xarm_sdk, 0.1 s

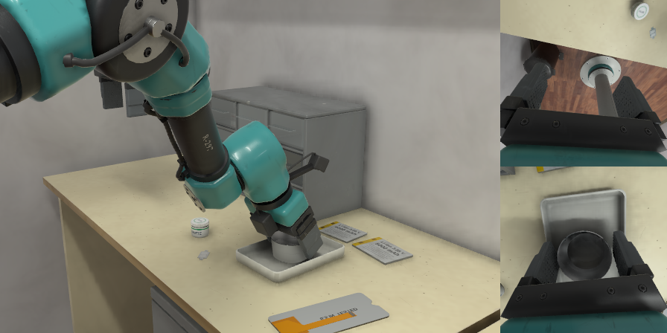R 822 43 36, 50 4 -87, 9 -100 0, 75. L 673 352 237, 0 0 -100, 0 -100 0, 94. Camera 250 -584 414, 58 76 -28, 79 -61 -1
right.set_servo_cartesian([821.7, 43.3, 36.0, 179.9, -29.8, 5.2])
right.set_gripper_position(683)
left.set_servo_cartesian([673.0, 352.0, 236.8, 180.0, 0.0, 0.0])
left.set_gripper_position(850)

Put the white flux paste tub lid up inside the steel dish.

right.set_servo_cartesian([816.7, 43.4, 47.0, 179.8, -29.8, 5.2])
right.set_gripper_position(737)
left.set_servo_cartesian([672.9, 352.1, 236.8, 180.0, 0.0, 0.0])
